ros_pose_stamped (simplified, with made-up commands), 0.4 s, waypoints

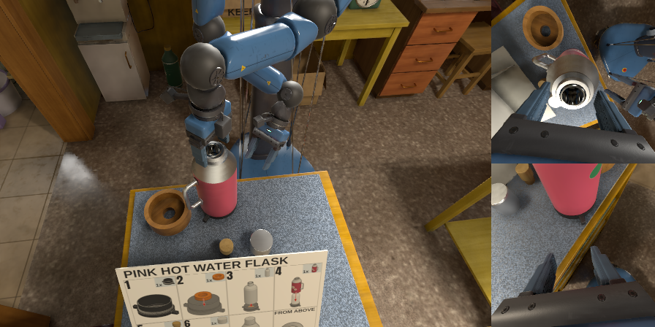R 361 -129 78, 41 -42 -80, -72 -70 0, 59. L 461 -261 279, 0 0 -100, -78 63 0, 75. Base. Camera 873 -241 797, -57 8 -82, 11 99 2
right_pose: {position: {x: 0.3608, y: -0.1286, z: 0.0778}, orientation: {x: 0.874, y: -0.371, z: 0.288, w: 0.120}}
right_gripper: {position: 0.0588}
left_pose: {position: {x: 0.4614, y: -0.2606, z: 0.2786}, orientation: {x: 0.431, y: -0.902, z: -0.002, w: 0.002}}
left_gripper: {position: 0.0749}
base: {forward: 0.0000, left: 0.0000, turn_left: 0.000}

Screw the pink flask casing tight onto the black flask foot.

right_pose: {position: {x: 0.3611, y: -0.1287, z: 0.0777}, orientation: {x: 0.874, y: -0.371, z: 0.288, w: 0.120}}
left_pose: {position: {x: 0.4616, y: -0.2607, z: 0.2791}, orientation: {x: 0.428, y: -0.904, z: -0.002, w: 0.002}}
left_gripper: {position: 0.0326}
base: {forward: 0.0000, left: -0.0002, turn_left: 0.000}
